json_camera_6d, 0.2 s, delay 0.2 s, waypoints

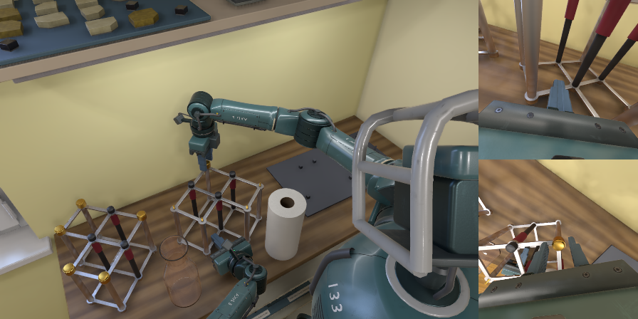R -102 7 1039, 0 72 69, 30 -66 69, 39. L -73 241 1027, -54 -33 77, 82 -40 41, 0. Base. Camera 906, -1 -73 -69
{"right": {"position": [-0.102, 0.007, 1.039], "rotation": [-0.954, -0.204, 0.218, 0.298, -0.662, 0.687], "gripper": 0.039}, "left": {"position": [-0.073, 0.241, 1.027], "rotation": [-0.178, -0.855, -0.488, 0.821, -0.403, 0.406], "gripper": 0.000}, "base": [0.000, 0.000, 0.000]}

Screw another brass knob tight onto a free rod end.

{"right": {"position": [-0.059, -0.018, 1.029], "rotation": [-0.984, -0.122, 0.130, 0.179, -0.682, 0.709], "gripper": 0.039}, "left": {"position": [-0.073, 0.249, 1.031], "rotation": [-0.193, -0.863, -0.467, 0.819, -0.403, 0.408], "gripper": 0.000}, "base": [0.000, 0.001, 0.001]}
